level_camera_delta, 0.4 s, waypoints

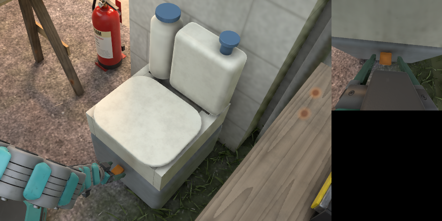R -117 1207 536, 41 77 48, 76 0 -65, 64. Camera 1447, 6 82 57, 100 -7 0

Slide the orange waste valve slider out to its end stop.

R502535505501501499460
